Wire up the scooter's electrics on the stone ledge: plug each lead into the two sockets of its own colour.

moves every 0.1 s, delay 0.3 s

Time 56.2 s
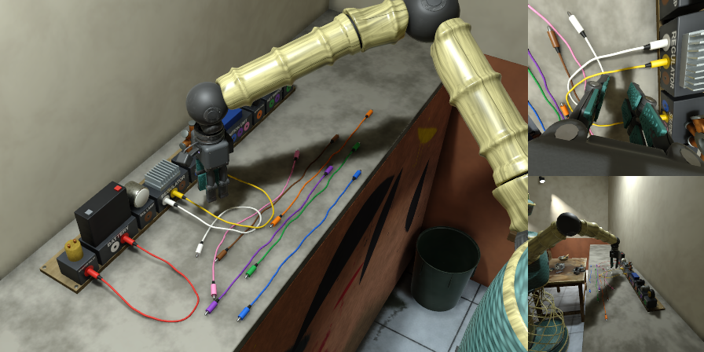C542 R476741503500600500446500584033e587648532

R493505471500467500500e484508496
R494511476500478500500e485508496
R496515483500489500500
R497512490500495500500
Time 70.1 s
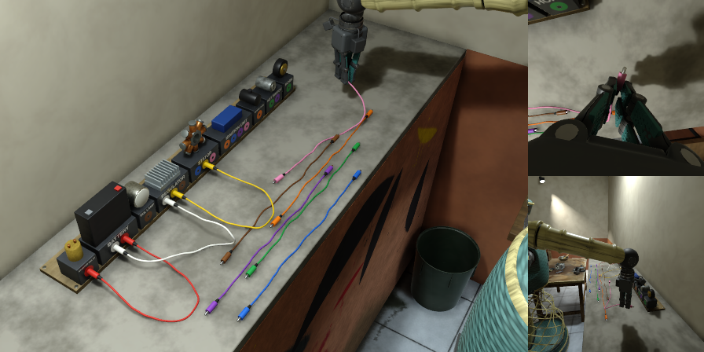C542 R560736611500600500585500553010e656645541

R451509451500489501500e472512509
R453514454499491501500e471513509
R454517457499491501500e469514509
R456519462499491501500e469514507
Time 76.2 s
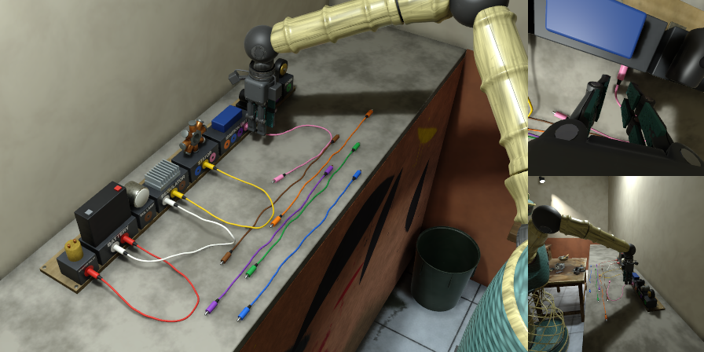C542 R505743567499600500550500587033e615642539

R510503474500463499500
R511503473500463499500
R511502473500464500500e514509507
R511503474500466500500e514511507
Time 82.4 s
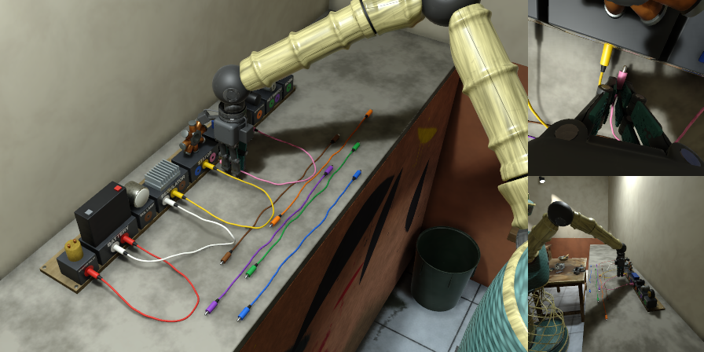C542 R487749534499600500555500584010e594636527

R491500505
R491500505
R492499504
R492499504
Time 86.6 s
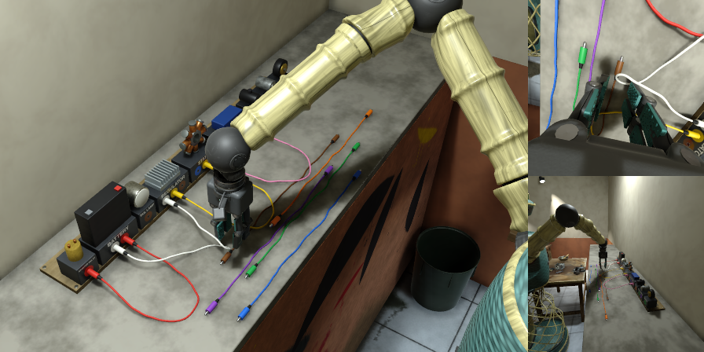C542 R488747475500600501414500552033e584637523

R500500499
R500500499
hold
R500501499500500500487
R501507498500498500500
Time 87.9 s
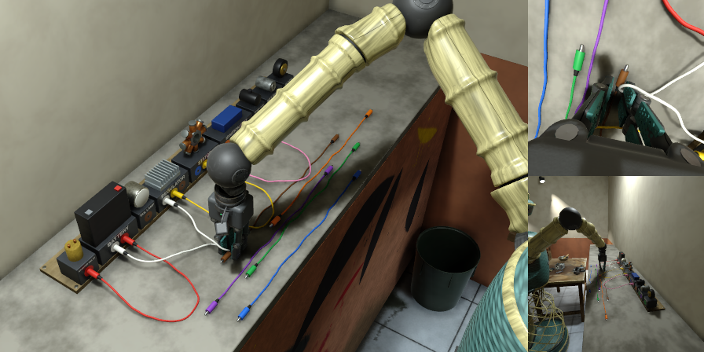C542 R488755473500600500412500548020e581641524

hold
hold
hold
hold
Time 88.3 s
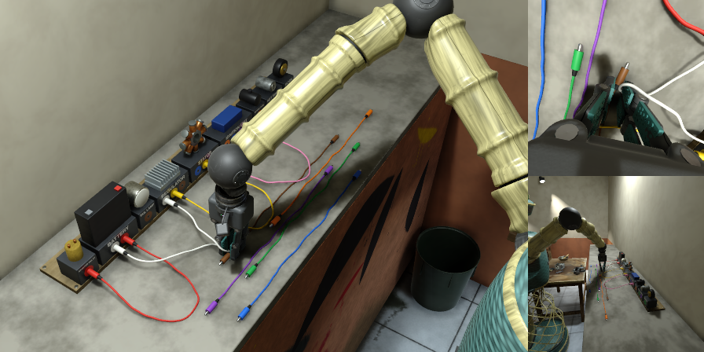C542 R488756474499600501412499548011e581641524

R502493498
R500481495
R489475481500504499500
R478476465500508499500e477487475
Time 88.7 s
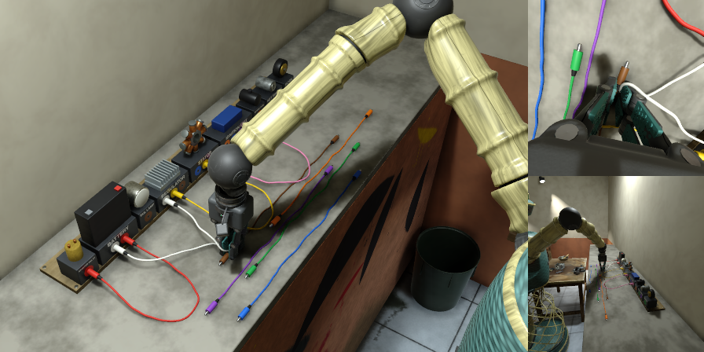C542 R488755473499600501412499548010e582640524

R469485452500511500500e465490466
R466494446500512500500e459492460
R468495440500510501500e458494456
R469492431499508502500e460495455
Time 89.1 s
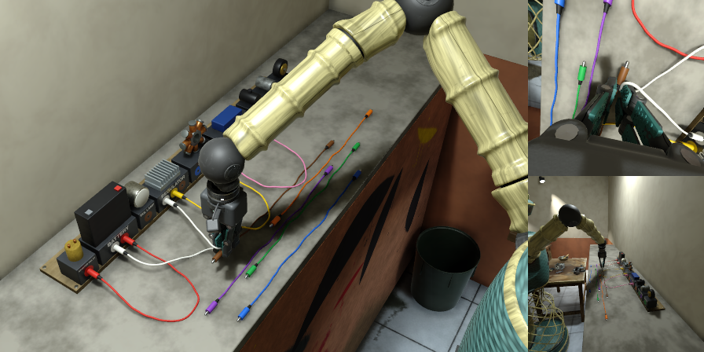C542 R483747466500600500415500553010e577636518

R469490421499506502500e460497452
R501497489501500500500e501500502 B500500500
R509499497502494500500
R502496472
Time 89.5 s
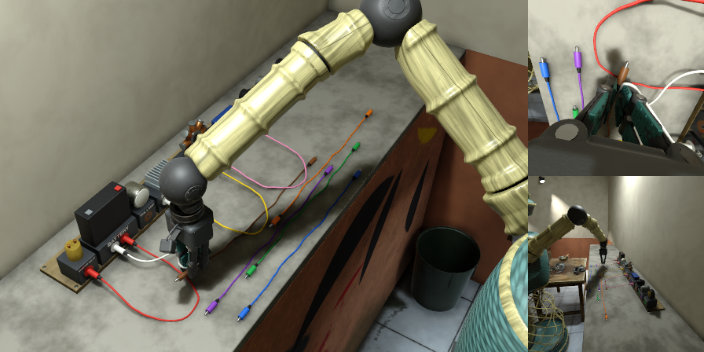C542 R468746452502600501432500573010e560634501

R491499468
R492501472
R498497476
R501495481
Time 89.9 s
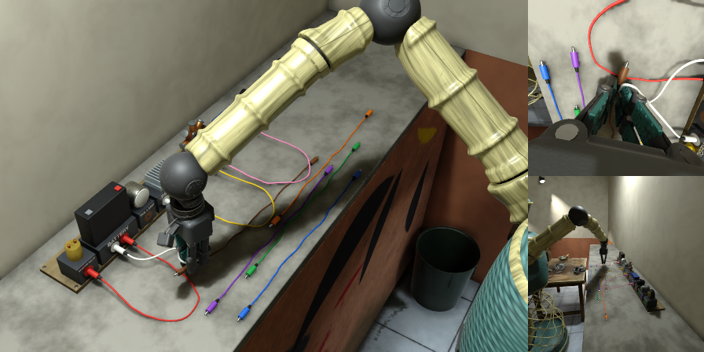C542 R469745455502600501436500577010e555633494

hold
R501497488
hold
hold
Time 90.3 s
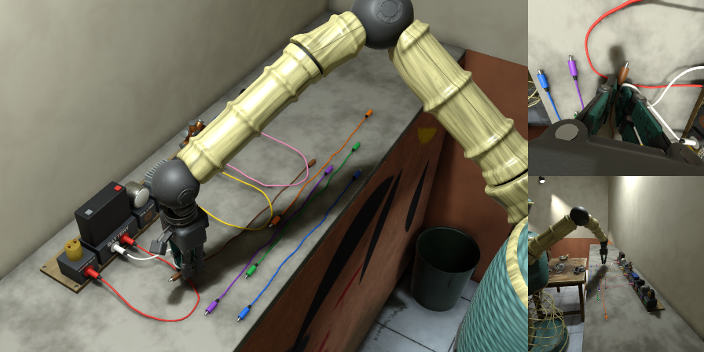C542 R467747453503600503437499578010e553633491

R505499517
R509499527497501501500
R510501526
hold
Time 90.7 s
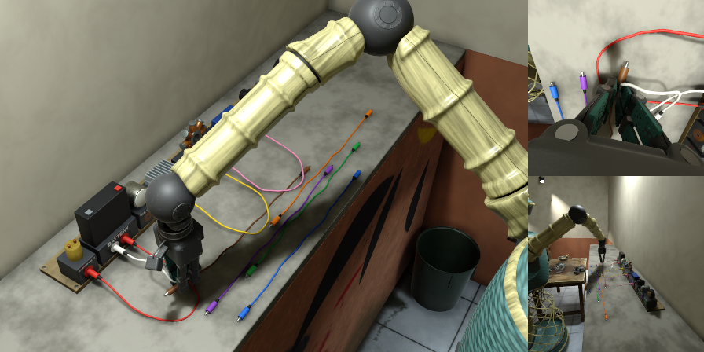C542 R465746443503600505432498574010e556633495

hold
R493500482
R493501481
hold
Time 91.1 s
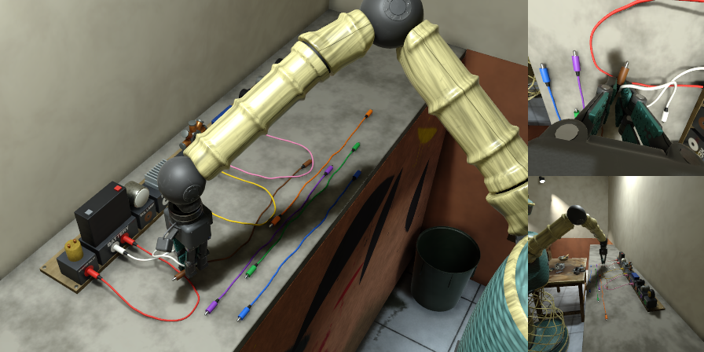C542 R469746455501600500433501575010e560634500

hold
hold
hold
R502500507
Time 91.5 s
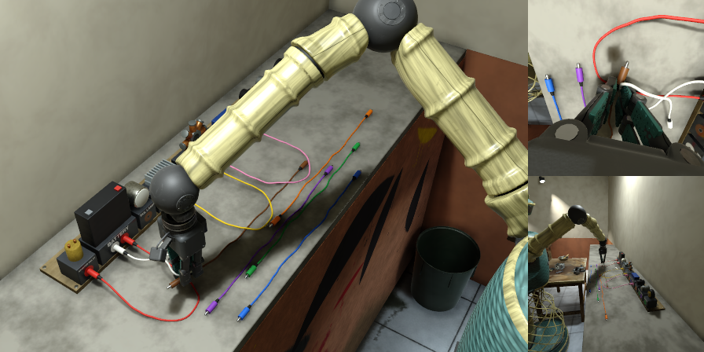C542 R466746447502600503433499574010e558633498

hold
R497500489
hold
hold
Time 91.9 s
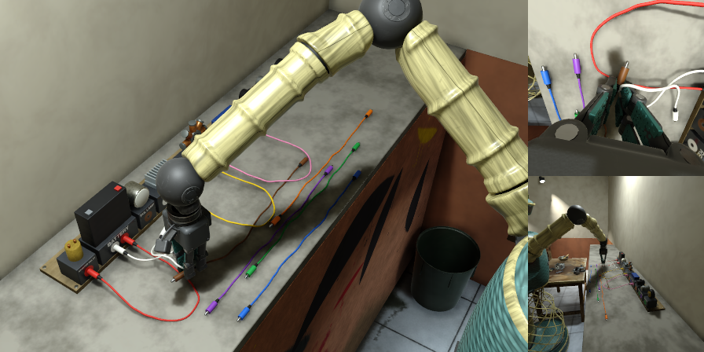C542 R468746453501600501433500575010e560634501

hold
hold
hold
hold
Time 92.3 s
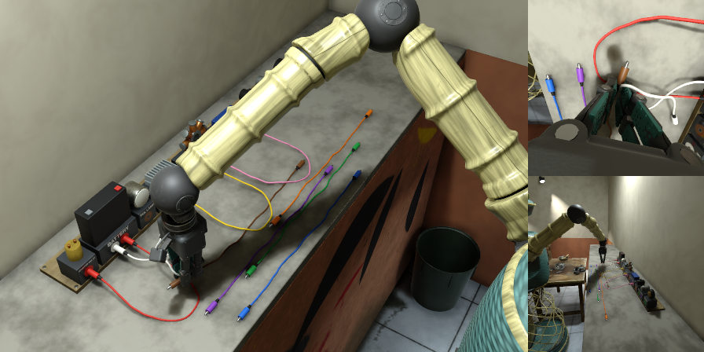C542 R467746449502600503433499574010e560633500

hold
hold
hold
hold
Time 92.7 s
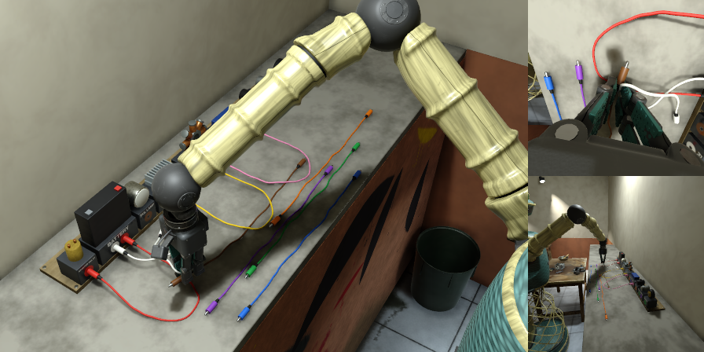C542 R467746449502600502433500574010e560634500

hold
hold
hold
hold
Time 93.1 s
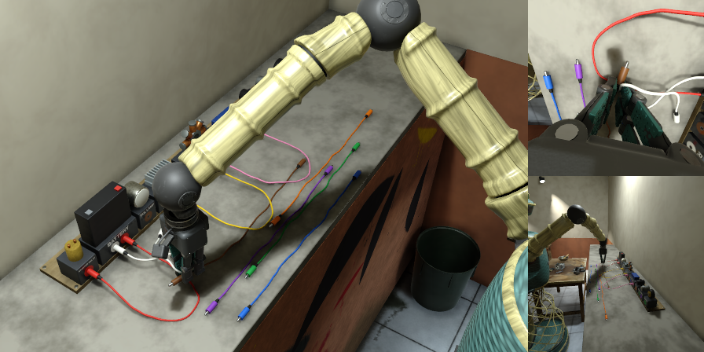C542 R467746450502600502433500574010e560634501

hold
hold
hold
R494502493500495500500
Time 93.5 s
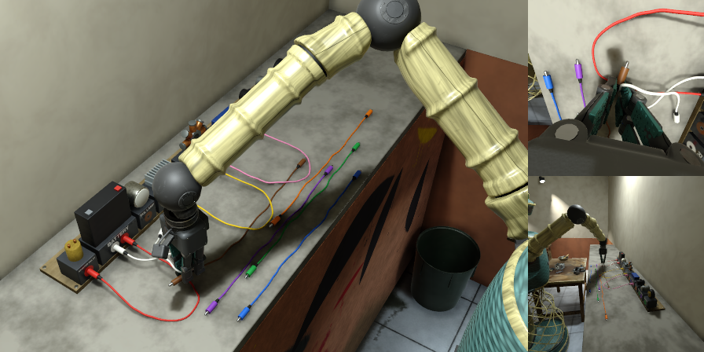C542 R467746450502600502433500574010e560634501

R489504486499491501500
R487507483499490501500e487512497
R488510484499490501500
R492514490499493501500
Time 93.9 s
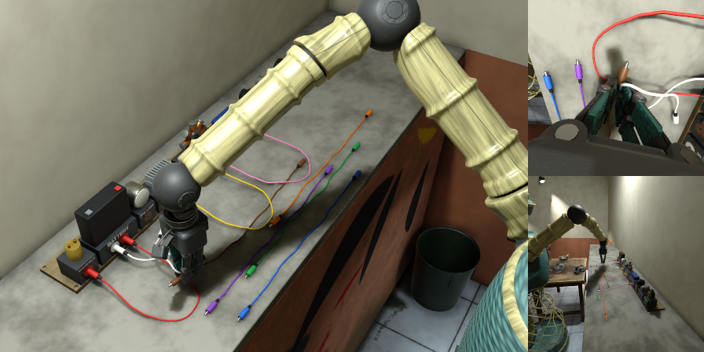C542 R467746449502600502431500572010e559634500

R496517496499497501500
R499515498
R500510499500500500518
R500505500
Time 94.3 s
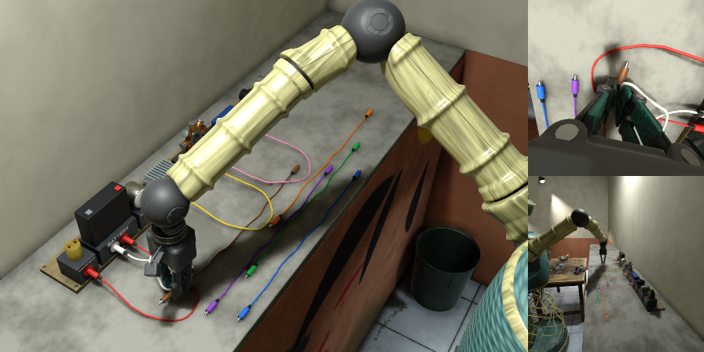C542 R461752443500600501422500562010e552640498

hold
R500501500
R500499500
R500492500
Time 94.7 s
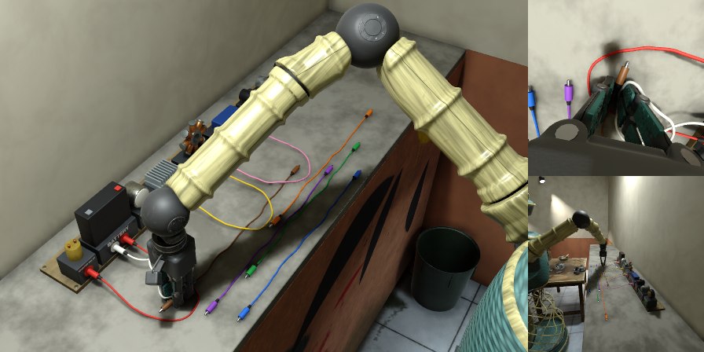C542 R461755442500600500422500562028e551641498

R500484500
R501478499e508493503
R501476499
R500475500
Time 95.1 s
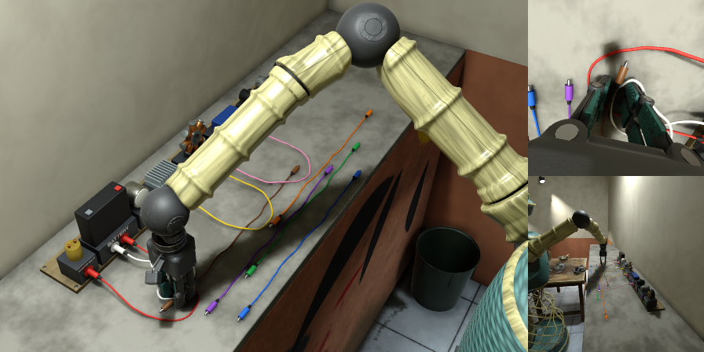C542 R461753443500600500422500562028e553639498

R500476500
R500479499
R500482499
R500487500e504498502
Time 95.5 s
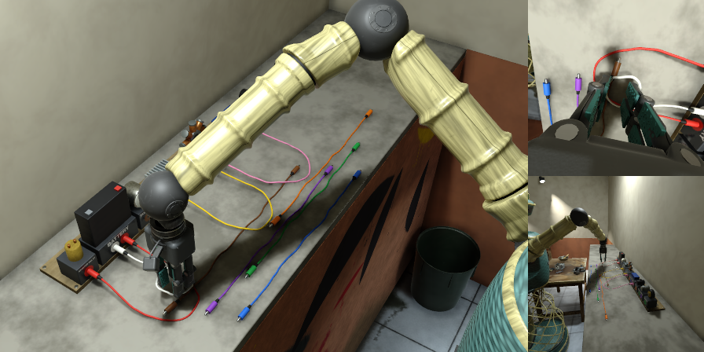C542 R461743443500600500422500562028e556635498

R500492500
R500496501
hold
hold
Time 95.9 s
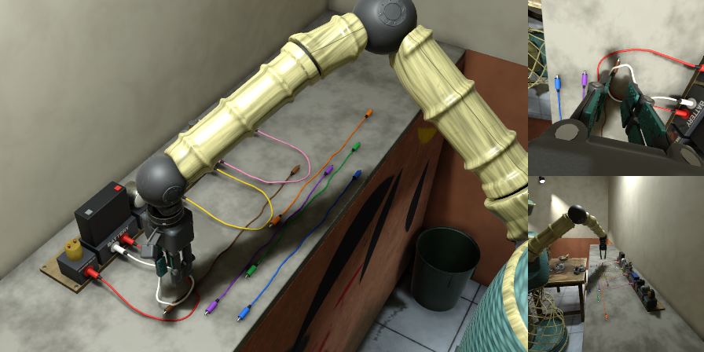C542 R461736442500600500422500562028e558634498

hold
hold
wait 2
R500501500
hold
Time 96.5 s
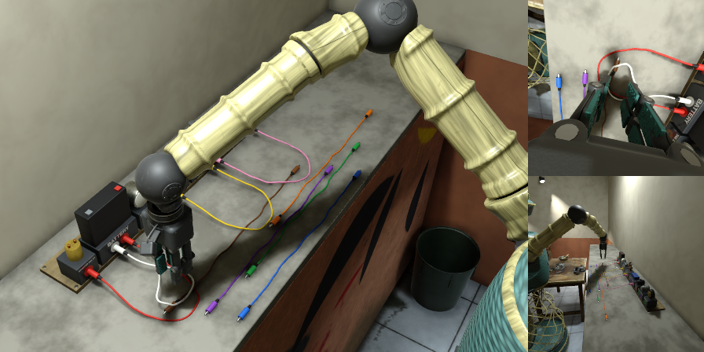C542 R461735443500600500422500562028e558634498

hold
hold
R500500502500506500522
R498501506500514500500
R496501511500524500500
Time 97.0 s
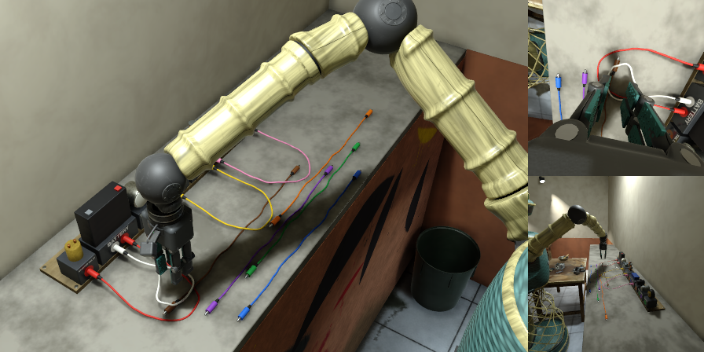C542 R461735443500600500422500562028e558634498

R495502515500532500500e503492494
R495503516500535501500e502492493
R495503517500536500500e501491491
R494502517500537500500e501490488
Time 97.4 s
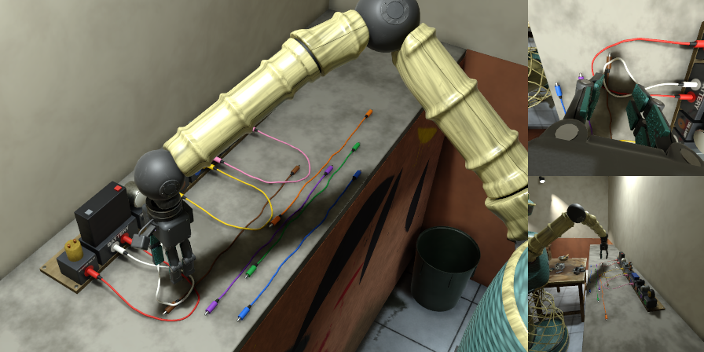C542 R460736446500600500441500581050e559632496

R494503517500537500500e500491488
R495503517500537500500e500491487
R494503517500537500500e499491486
R494502517501538500500e498492486
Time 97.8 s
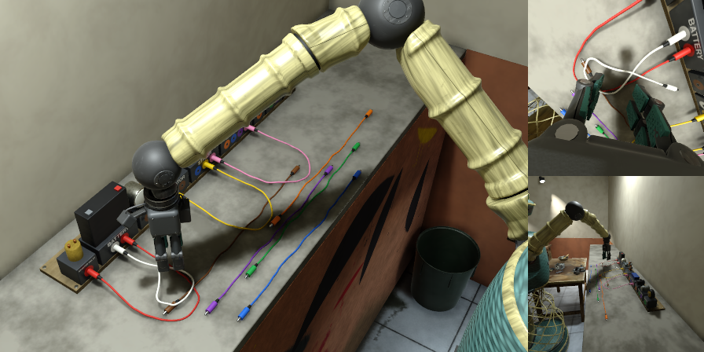C542 R458737454500600500493500600050e559628493

R495503517501537500500
R495503517500537500500
R494503517500537501500
R494503517501537501500e496495485
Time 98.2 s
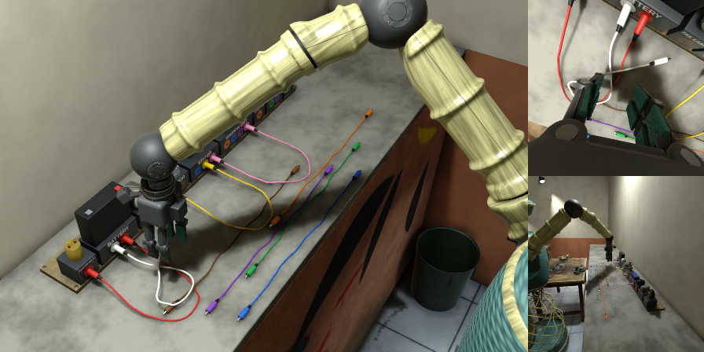C542 R455739462500600500548500588050e559625487

R495503517500537500500
R494505518500535500500
R494508518500532500500
R495513515500522500500
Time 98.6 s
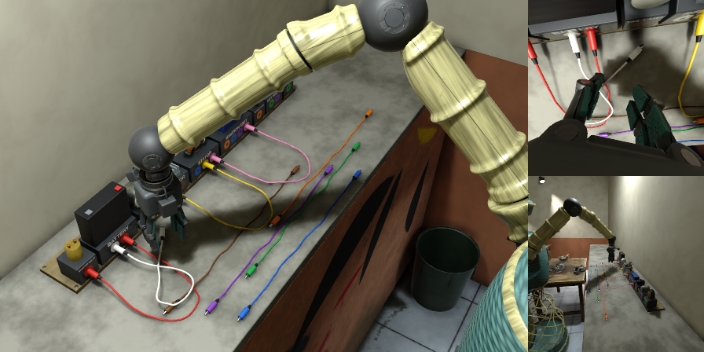C542 R453740469500600500587500548050e557622481

R496515513500511500500
R497513509501504500500
R498508504
R500503501
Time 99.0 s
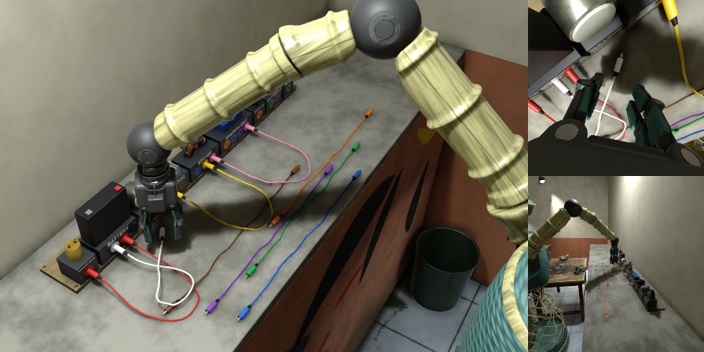C542 R451745477500600500599500510050e554623476

hold
hold
R500500500
hold
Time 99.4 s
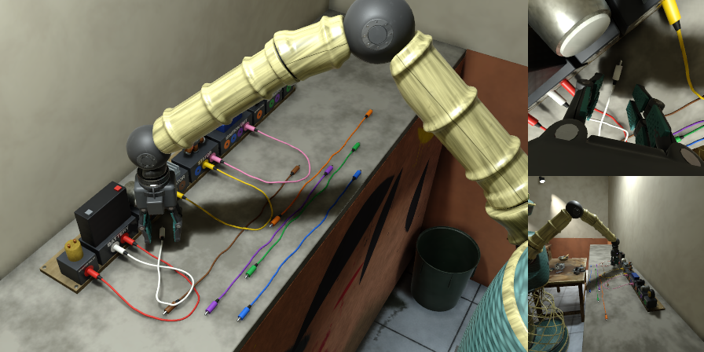C542 R450748479500600500600500508050e551625476

hold
R500500499500500500470
hold
hold
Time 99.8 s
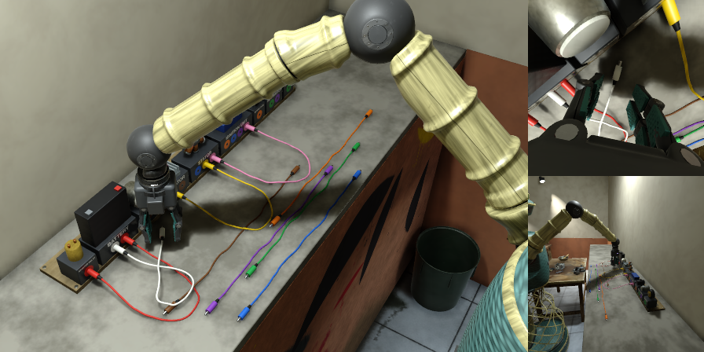C542 R450748479500600500600500508050e551625476

hold
R500500500
R497506503500497500500e498507508
R495513505500495500500
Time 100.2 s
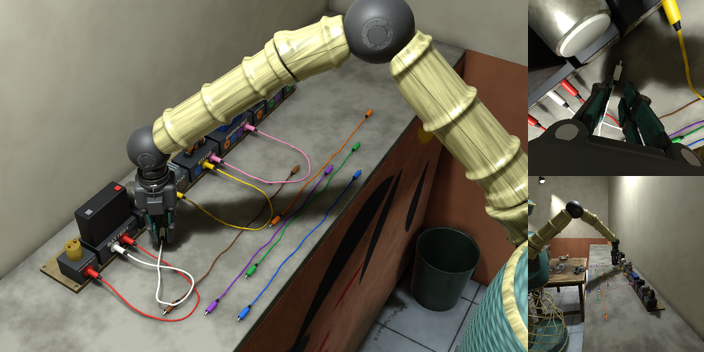C542 R450748479500600500600500508020e551625476

R495518504500496500500
R497516501
R500512499500499500500
R500507499
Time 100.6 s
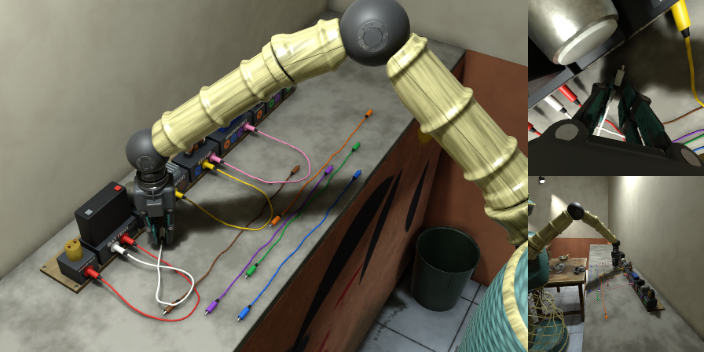C542 R449751480500600500599500513020e550628478

R500504500
R500503500500500500490
R500503500500500500490
R500503500500500500490
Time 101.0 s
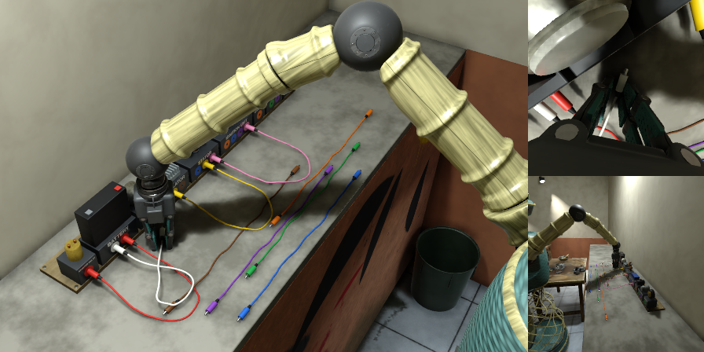C542 R448756480500600500599500514020e548630479

R500502500500500500494
R500502500500500500494
R500502500500500500495
hold
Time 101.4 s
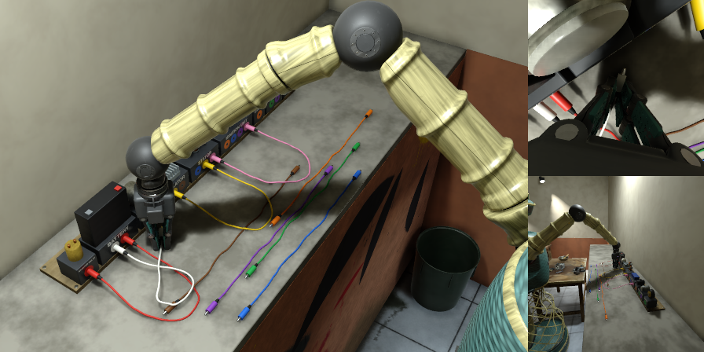C542 R448756480500600500599500514010e548631479

hold
hold
hold
hold
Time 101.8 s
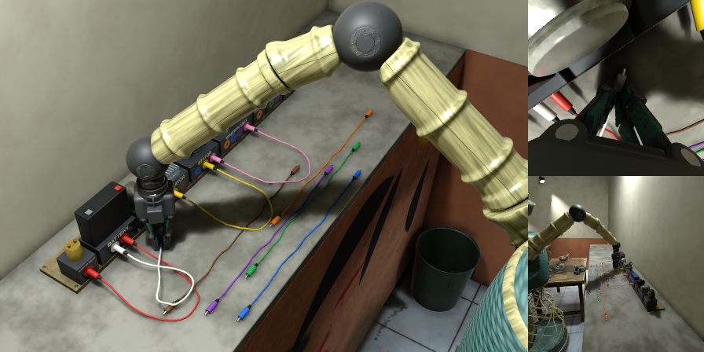C542 R448756480500600500599500514010e548631479

hold
R501492499
R503481499
R507467500
R513461503e523479503
R523472513500499500500e527481512
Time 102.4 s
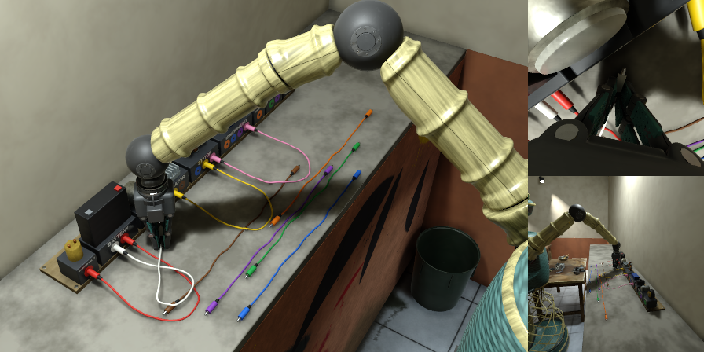C542 R448754480500600500599500514010e548630479

R532488524500498500500e529484519
R536496530500498500500
R536497530500498499500
R537497529500498499500
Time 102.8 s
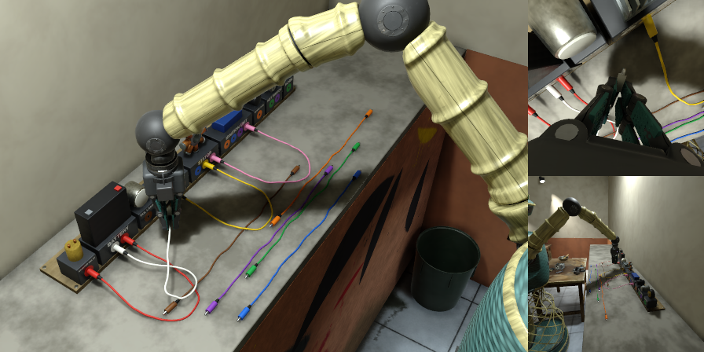C542 R456741484500600500599500515010e557622480

R535498529500497499500e530492522
R532498527500494500500e530495523
R526499523500489500500e525498521
R505500505501478499500e508506517
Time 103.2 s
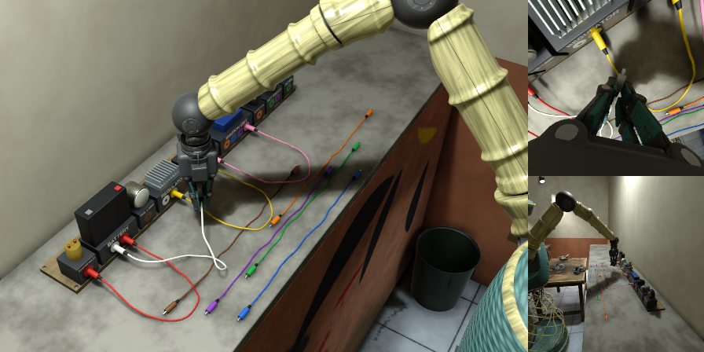C542 R472740497499600500598501518010e571616489

R483501487501468499500e491515513
R471505479501464500500e481519509
R470507479501464500500e480521509
R474510484500470501500
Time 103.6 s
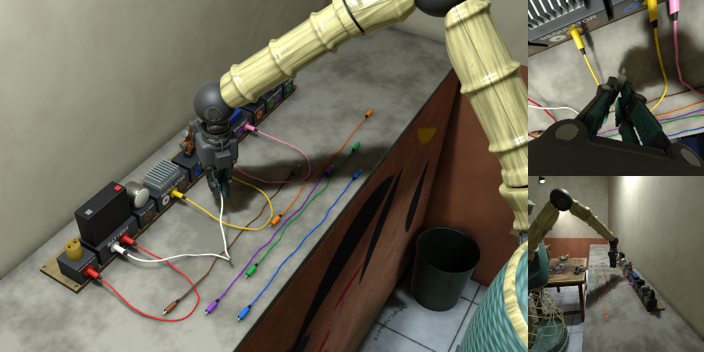C542 R477740501500600500587500548010e578618499

R478514489500478501500
R484516496500488501500
R489516501
R493509504
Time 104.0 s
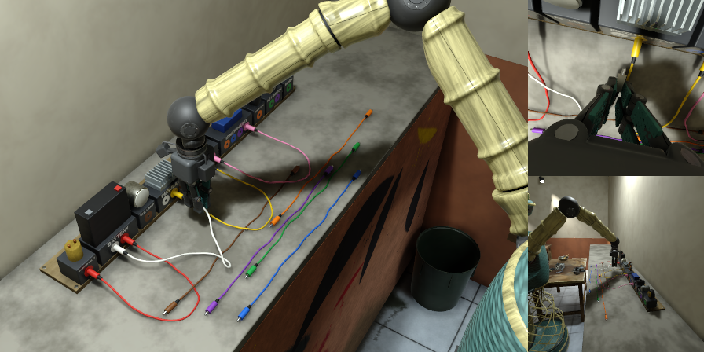C542 R466745495500600501558500582010e570626502

R495504504
R497500502500500500500
hold
hold
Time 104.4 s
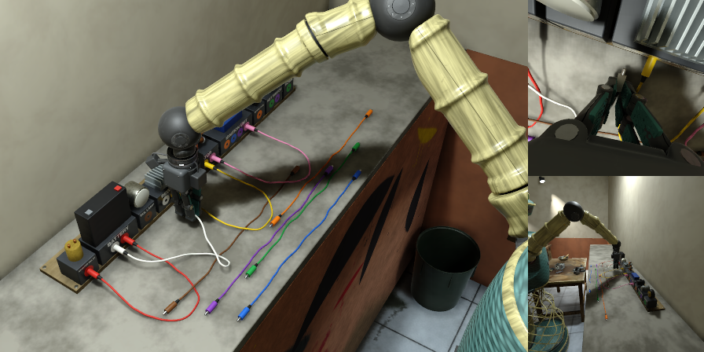C542 R462749496499600501555500584010e566630503

hold
hold
R496500503
R491499506
R490499506
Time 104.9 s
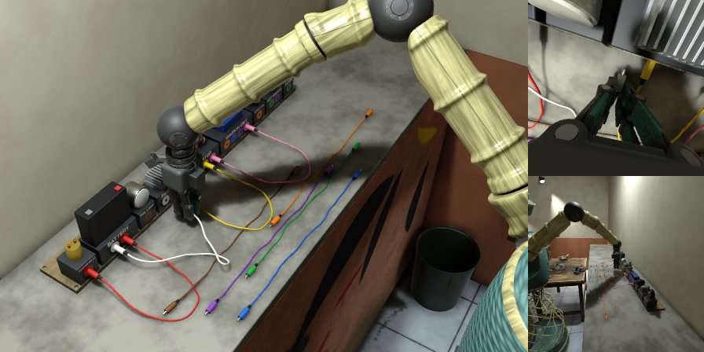C542 R462749496499600501555500584010e566630503

R491500505
R493500505e496507504
R493499505
R494500503500500501500
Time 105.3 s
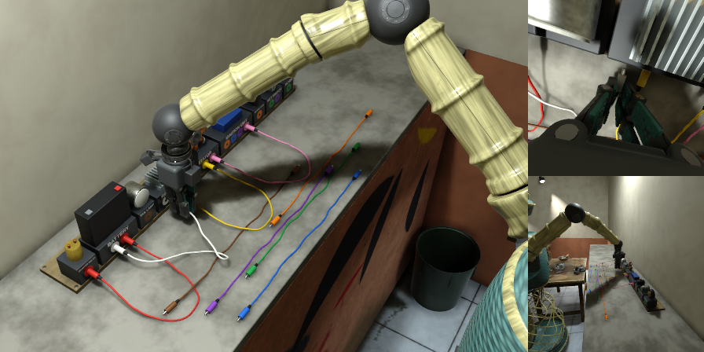C542 R459749498500600500555500584010e564632503

hold
hold
R495500503
R492500504
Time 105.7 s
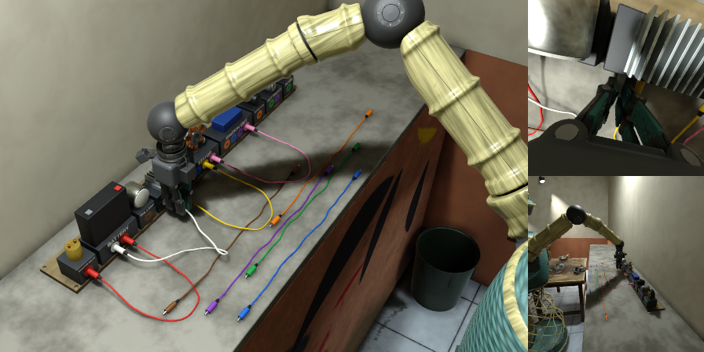C542 R457749500500600500555500584010e562634504

R490500505
R490499505
hold
hold
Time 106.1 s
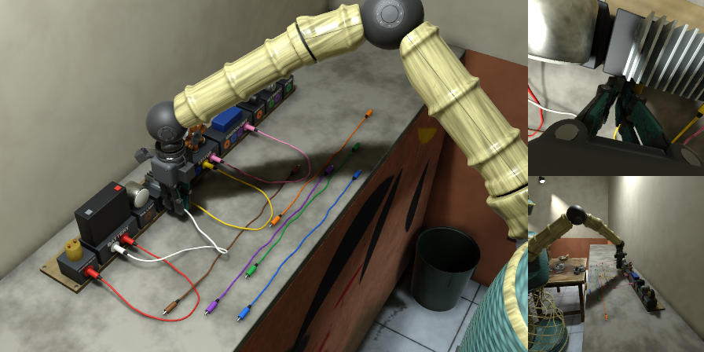C542 R456749500500600500555500583010e561635504

R496500503
R500500500501500502510
R501499499
hold
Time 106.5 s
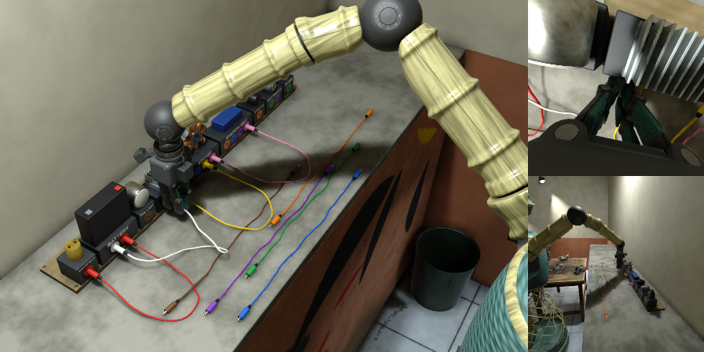C542 R456749500501600500555499583010e561636504

hold
R501498499
R503490498
R507480493500498500513
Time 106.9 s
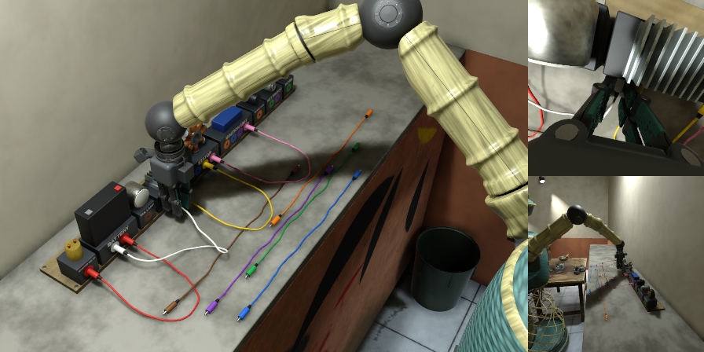C542 R456749500500600501555500584020e562634503

R512479478500488500500
R515486462500477500500e512491501
R510495454500468500500e505498502
R504500452500462499500e497503501
